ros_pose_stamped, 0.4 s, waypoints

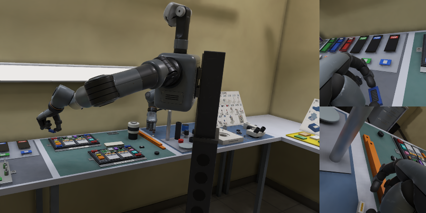R 256 -428 33, 0 0 -100, -16 99 0, 16, tips 17 23 107, 26 69 109, 6 44 75, -13 40 67. L 585 204 175, -5 -20 -98, -100 3 4, 13, tips 17 -25 108, 26 -65 109, 6 -45 64, -14 -43 56. Base. Camera -150 1271 588, 21 -96 -21, -97 -23 8
right_pose: {position: {x: 0.2560, y: -0.4285, z: 0.0328}, orientation: {x: -0.083, y: 0.997, z: 0.000, w: 0.000}}
right_gripper: {position: 0.0162}
right_thumb: {thumb_x: 0.0172, thumb_y: 0.0234, thumb_z: 0.1070}
right_index: {index_x: 0.0259, index_y: 0.0686, index_z: 0.1090}
right_middle: {middle_x: 0.0056, middle_y: 0.0436, middle_z: 0.0753}
right_ring: {ring_x: -0.0131, ring_y: 0.0402, ring_z: 0.0668}
left_pose: {position: {x: 0.5850, y: 0.2045, z: 0.1745}, orientation: {x: 0.693, y: -0.713, z: 0.057, w: 0.088}}
left_gripper: {position: 0.0132}
left_thumb: {thumb_x: 0.0171, thumb_y: -0.0251, thumb_z: 0.1084}
left_index: {index_x: 0.0256, index_y: -0.0648, index_z: 0.1092}
left_middle: {middle_x: 0.0056, middle_y: -0.0447, middle_z: 0.0638}
left_ring: {ring_x: -0.0136, ring_y: -0.0429, ring_z: 0.0560}
base: {forward: 0.0000, left: 0.0000, turn_left: 0.000}

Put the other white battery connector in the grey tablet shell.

right_pose: {position: {x: 0.2554, y: -0.4301, z: 0.0030}, orientation: {x: -0.078, y: 0.997, z: -0.001, w: -0.001}}
right_gripper: {position: 0.0165}
right_thumb: {thumb_x: 0.0173, thumb_y: 0.0232, thumb_z: 0.1071}
right_index: {index_x: 0.0260, index_y: 0.0688, index_z: 0.1091}
right_middle: {middle_x: 0.0056, middle_y: 0.0436, middle_z: 0.0754}
right_ring: {ring_x: -0.0131, ring_y: 0.0402, ring_z: 0.0670}
left_pose: {position: {x: 0.5850, y: 0.2047, z: 0.1744}, orientation: {x: 0.693, y: -0.713, z: 0.057, w: 0.088}}
left_gripper: {position: 0.0000}
left_thumb: {thumb_x: 0.0188, thumb_y: -0.0311, thumb_z: 0.1061}
left_index: {index_x: 0.0246, index_y: -0.0576, index_z: 0.1060}
left_middle: {middle_x: 0.0056, middle_y: -0.0448, middle_z: 0.0638}
left_ring: {ring_x: -0.0135, ring_y: -0.0429, ring_z: 0.0559}
